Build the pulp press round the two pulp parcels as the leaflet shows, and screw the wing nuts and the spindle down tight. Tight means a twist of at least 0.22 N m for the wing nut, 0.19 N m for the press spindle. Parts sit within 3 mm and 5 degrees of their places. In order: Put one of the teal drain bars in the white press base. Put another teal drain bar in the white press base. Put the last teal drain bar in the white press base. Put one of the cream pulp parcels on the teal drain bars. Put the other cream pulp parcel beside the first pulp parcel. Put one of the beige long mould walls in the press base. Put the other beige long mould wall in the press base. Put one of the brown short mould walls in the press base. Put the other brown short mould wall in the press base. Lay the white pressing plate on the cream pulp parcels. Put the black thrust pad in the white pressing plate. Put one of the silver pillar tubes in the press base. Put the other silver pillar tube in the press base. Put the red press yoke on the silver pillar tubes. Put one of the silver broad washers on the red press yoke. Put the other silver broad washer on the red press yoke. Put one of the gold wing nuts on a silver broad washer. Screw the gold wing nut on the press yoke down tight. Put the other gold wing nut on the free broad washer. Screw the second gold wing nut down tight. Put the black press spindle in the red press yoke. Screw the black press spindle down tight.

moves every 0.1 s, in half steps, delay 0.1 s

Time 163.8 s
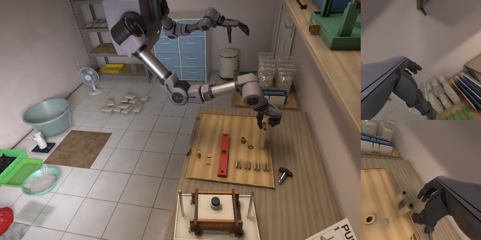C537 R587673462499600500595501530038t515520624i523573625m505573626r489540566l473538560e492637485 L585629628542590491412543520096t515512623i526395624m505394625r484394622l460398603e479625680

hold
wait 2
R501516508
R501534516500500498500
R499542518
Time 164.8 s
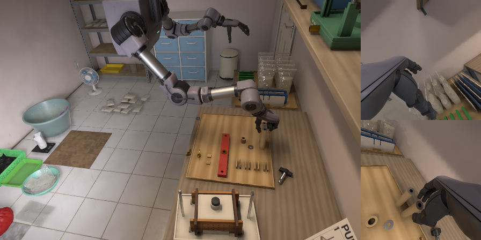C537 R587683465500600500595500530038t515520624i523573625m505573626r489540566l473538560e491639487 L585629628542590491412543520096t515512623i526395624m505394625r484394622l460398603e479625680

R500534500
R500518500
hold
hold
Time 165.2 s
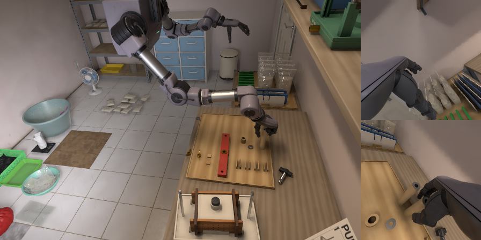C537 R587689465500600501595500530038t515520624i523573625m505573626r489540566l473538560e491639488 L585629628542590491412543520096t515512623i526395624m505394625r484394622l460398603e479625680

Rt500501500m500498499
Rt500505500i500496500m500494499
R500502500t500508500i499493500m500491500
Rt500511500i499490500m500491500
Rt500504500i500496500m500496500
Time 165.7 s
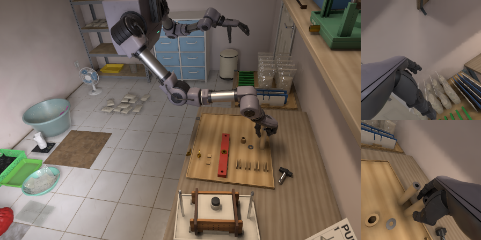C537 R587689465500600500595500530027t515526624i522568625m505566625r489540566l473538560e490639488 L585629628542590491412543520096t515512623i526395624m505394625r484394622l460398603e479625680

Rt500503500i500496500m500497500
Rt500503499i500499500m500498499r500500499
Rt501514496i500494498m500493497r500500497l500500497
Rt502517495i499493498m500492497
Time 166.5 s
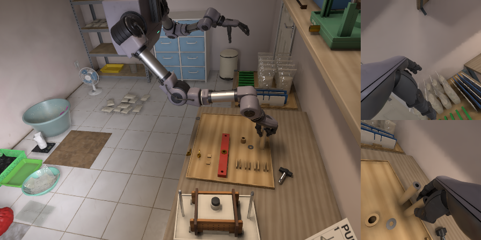C537 R587689465500600500595500530015t515532623i522563625m505562625r489540562l473538556e490639488 L585629628542590491412543520096t515512623i526395624m505394625r484394622l460398603e479625680

Rt502521492m500488495r500500497l500500498
Ri499489497l500500498
R500498498t502520493i499490497m500489496r500501497l500501498
Rt502518494i499491497m500490496l500501498
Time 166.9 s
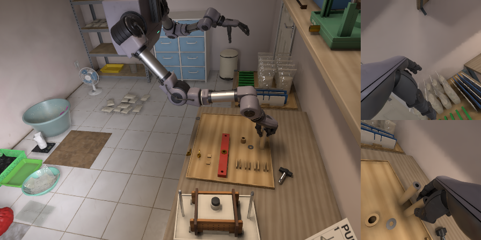C537 R587689465500600500595500530015t515532624i522562625m505562625r489540559l473538554e490639488 L585629628542590491412543520096t515512623i526395624m505394625r484394622l460398603e479625680

R502498498t501517494l500501498
Rt501515495i499492497m500491496r500501499
Rt501513496i499493498m500492497l500501499
Ri500494498r500502499
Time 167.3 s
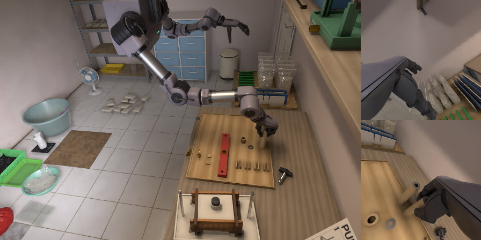C537 R587689465500600500595500530015t515532624i522562625m505562625r488541557l473539552e491639488 L585629628542590491412543520096t515512623i526395624m505394625r484394622l460398603e479625680

R500488500t502522492i499489497m500488495r500501500
R500466500t504532485i499484494m500483491
R495448491498502500500t504533485i499483494
R490440478496508501500t505535483i498481493m500481490
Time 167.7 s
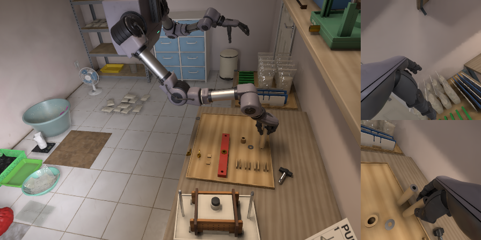C537 R587684465501600500595499530014t515533623i522562625m505561625r488543556l472540551e491639488 L585629628542590491412543520096t515512623i526395624m505394625r484394622l460398603e479625680

R477440456496518501500
R468442428494528501500
R459446410491534503500l500501499
R456444403489536502500r500501499
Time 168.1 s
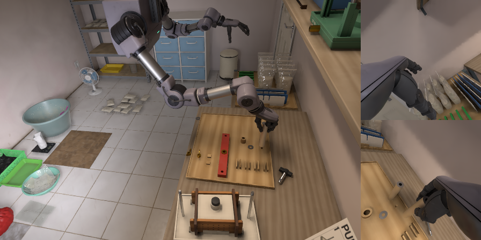C537 R581672453500600496599501515014t515533623i522562625m505561625r488543556l472540551e487640483 L585629628542590491412543520096t515512623i526395624m505394625r484394622l460398603e479625680

R455444405487536502500
R455444405487538502500
R456444403489538502500
R456444401489538502500
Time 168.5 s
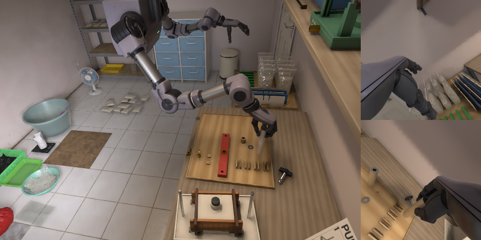C537 R572660433496599488599502487014t515533623i522562625m505561625r488544555l472541550e482639473 L585629628542590491412543520096t515512623i526395624m505394625r484394622l460398603e479625680

R456444403489538504500
R457446406489538504500
R457446407487536502500
R460450414487532502500
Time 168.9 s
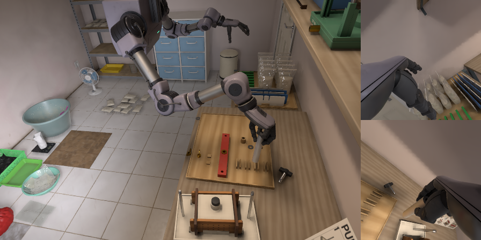C537 R563649411490598483592502460014t515533623i522562625m505561625r488544555l472541550e479635462 L585629628542590491412543520096t515512623i526395624m505394625r484394622l460398603e479625680

R466458427489528502500
R478470448494520501500
R487482469496512501500
R494492487498506502500
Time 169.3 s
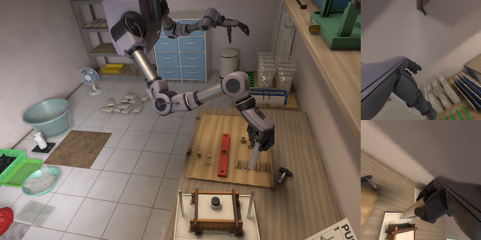C537 R556641397486597479583500444014t515533623i522562625m505561625r488544555l472541550e478630455 L585629628542590491412543520096t515512623i526395624m505394625r484394622l460398603e479625680

hold
hold
hold
hold
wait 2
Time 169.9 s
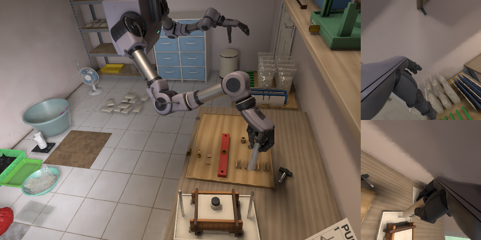C537 R556640397485597479582500443014t515533623i522562625m505561625r488544555l472541550e479629455 L585629628542590491412543520096t515512623i526395624m505394625r484394622l460398603e479625680

hold
B501495500
R500500500 B501483500
B502468500
B502458501
B502459501
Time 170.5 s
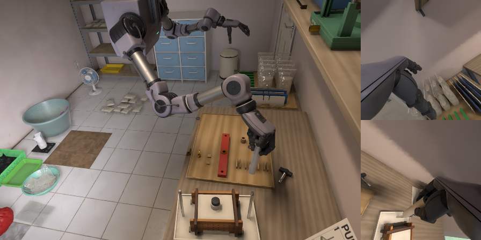C537 R555641391485597479582500443014t515533623i522562625m505561625r488544555l472541550e478629448 L584629622542590491412543520096t515512623i526395624m505394625r484394622l460398603e478625673

B502469500
B501486500
hold
hold
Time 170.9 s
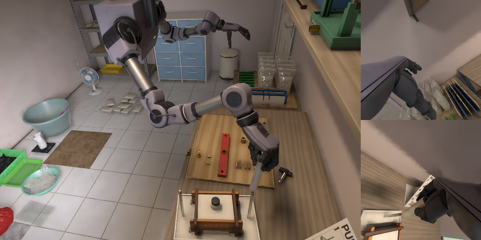C537 R553640376485597479582500443014t515533623i522562625m505561625r488544555l472541550e476629435 L582629608542590491412543519096t515512623i526395624m505394625r484394622l460398603e476625660

hold
hold
hold
hold
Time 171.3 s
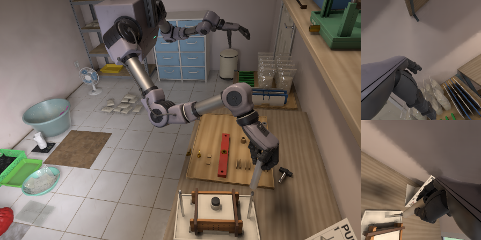C537 R553641378485597479582500443014t515533623i522562625m505561625r488544555l472541550e476629436 L582629609542590491412543520096t515512623i526395624m505394625r484394622l460398603e476625661

hold
hold
Rt505534484i498480492
hold
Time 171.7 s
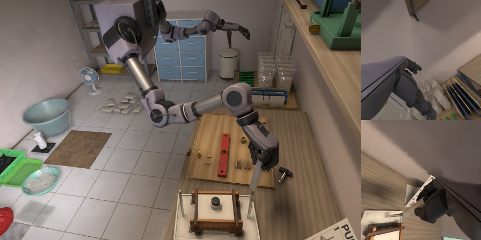C537 R553641378485597479582500443014t515533623i522562625m505561625r488544555l472541550e476629436 L582629609542590491412543520096t515512623i526395624m505394625r484394622l460398603e476625661

hold
R498510502498500498500
R497520504497500495500
R497524504497498495500
R497522504499498496500
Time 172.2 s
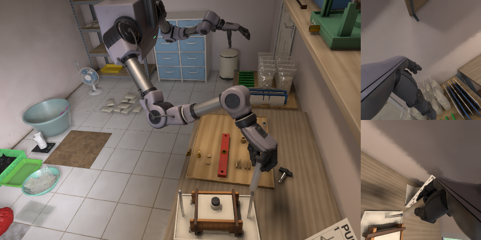C537 R553643378487597477582498443014t515533623i522562625m505561625r488544555l472541550e474630436 L582629609542591491412543520096t515512623i526395624m505394625r484394622l460398603e476625661

R498516502499500496500
R498512500
R499506496
R495504491502500498500
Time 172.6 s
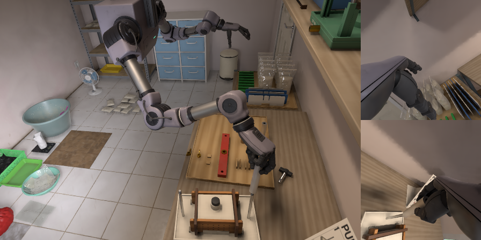C537 R553647378489597477582495444014t515533623i522562625m505561625r488544555l472541550e471633437 L582629610542590491412543520096t515512623i526395624m505394625r484394622l460398603e476625661

R489500484512500492500
R483498479520500487500
R484496475523500484500
R486498477523500484500
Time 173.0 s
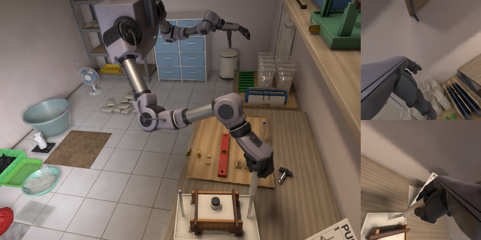C537 R550647375495599486582496443014t515533623i522562625m505561625r488544555l472541550e466631431 L582629609542590491412543520096t515512623i526395624m505394625r484394622l460398603e476625661

R488500486518500487500
R493500491512500490500
hold
R498500498
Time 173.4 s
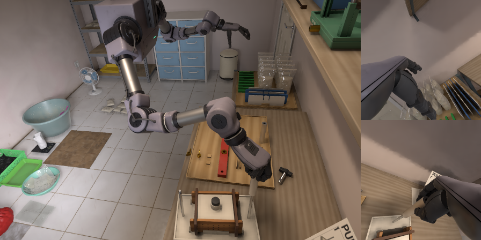C537 R549647373504600498582496443014t515533623i522562625m505561625r488544555l472541550e459627424 L582629609542590491412543520096t515512623i526395624m505394625r484394622l460398603e476625661

hold
hold
R500518500
R500538500
R500554502
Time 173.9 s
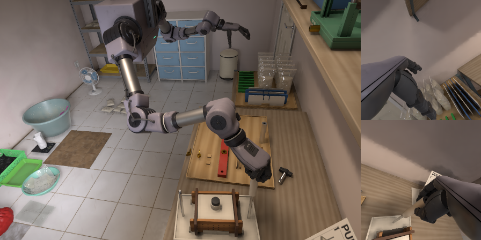C537 R549648373504600498582495443014t515533623i522562625m505561625r488544555l472541550e458627424 L582629609542590491412543520096t515512623i526395624m505394625r484394622l460398603e476625661

R497570504
R500568502
R500558498
R498560500
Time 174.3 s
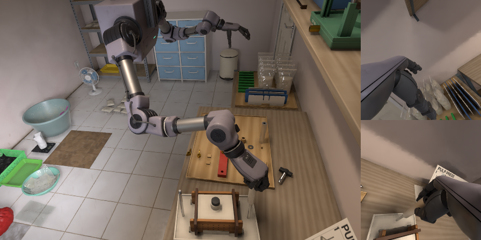C537 R549661373504600498582496443014t515533623i522561625m505561625r488544555l472541550e458631428 L582629610542591491412543520096t515512623i526395624m505394625r484394622l460398603e476625661

R498562502t506534484
R500560500
R500560500
R500554500
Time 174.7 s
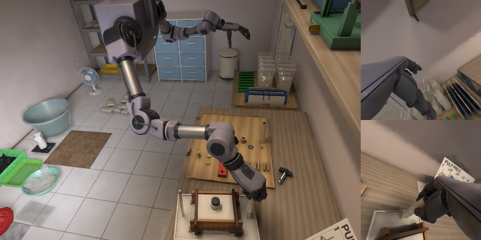C537 R549674373504600498582496443014t515533624i522562625m505561625r488544555l472541550e458634431 L582629609542590491412543520096t515512623i526395624m505394625r484394622l460398603e476625661

R500546500
R500536500
R500524500t504526489i499485494m500485493
Rt501509497i500495498m500495498
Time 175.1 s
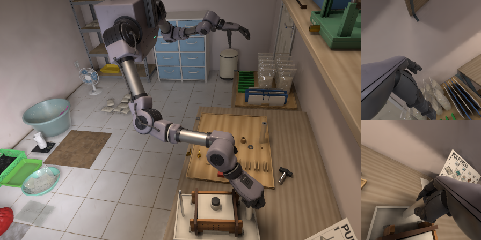C537 R549684373504600498582495443014t515533624i522562625m505561625r488544555l472541550e460636434 L582629609542590491412543520096t515512623i526395624m505394625r484394622l460398603e476625661

R500504500t500499500i500501500m500501500
R500500500
Ri500501500m500501500
Rt500500499m500501500
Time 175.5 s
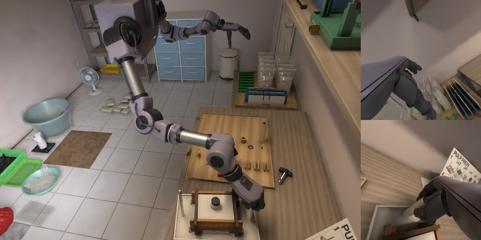C537 R549686373504600498582495443018t515530624i522563625m505563625r488544555l472541550e461636435 L582629609542590491412543520096t515512623i526395624m505394625r484394622l460398603e476625661

Rt500498500i500503500m500503500
Rt500493500i501507500m500507500r500499503l500499502
Rt500490501i501510500m500511500r500499505l501498505
Rt500493501i501506500m500507500r500499506l501498506
Rm500502500r500499505l501498506
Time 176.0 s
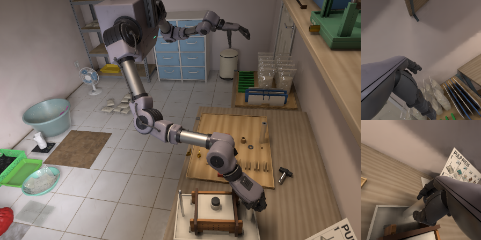C537 R549686373504600498582495443034t515523624i523572625m505572625r488542559l473539554e461636435 L582629609542590491412543520096t515512623i526395624m505394625r484394622l460398603e476625661

Rm500499500r500499505l500499504
Rr500498504
Rl500500502
Rl500500501
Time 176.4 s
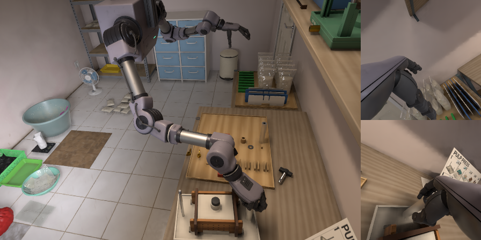C537 R549686373504600498582495443036t515521625i523573625m505572625r489540565l473538559e461636435 L582629609542590491412543520096t515512623i526395624m505394625r484394622l460398603e476625661

Rr500500501
hold
R500496500
R500478500
R500454500
R500434500
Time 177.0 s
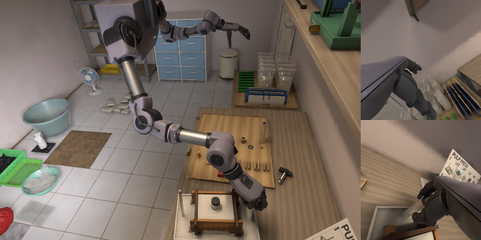C537 R549683373504600498582495443036t515521625i523573625m505572625r489540566l473538559e460636434 L582629610542590491412543520096t515512623i526395624m505394625r484394622l460398603e476625661

R500428500t500499500i500501500m500501500
R501432504502498500500
R506442513500494500500
R521466544500480502500
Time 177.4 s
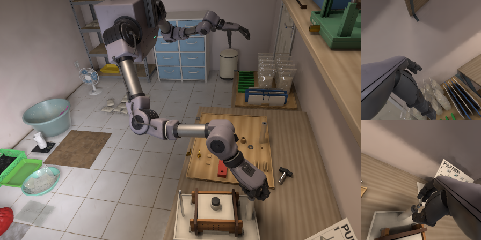C537 R549668373504600498582495443038t515521625i523574625m505573625r489540566l473538559e458633430 L582629609542590491412543520096t515512623i526395624m505394625r484394622l460398603e476625661

R533494579500468502500
R545508605502458502500
R548510614502454502500
R552508612500452502500
